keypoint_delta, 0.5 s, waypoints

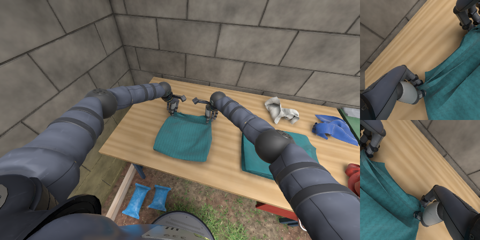R 164 632 533, -3 97 -22, 10 23 97, 4, tips 16 32 124, 21 51 126, 5 50 126, -13 47 122, -28 49 109. L -41 634 590, -11 97 -22, -43 -24 -87, 1, tips 17 -36 125, 21 -54 126, 6 -51 126, -13 -47 121, -27 -49 109. Base. Head 15 50. Camera 1452, 0 77 64, 100 0 0

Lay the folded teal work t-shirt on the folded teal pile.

R499497498503501508502499499t504534485i497479490m500489494r500500500l500500500 L498495497505504511501501503t502466483i498522490m499511494r500500500l500499500 B500500500
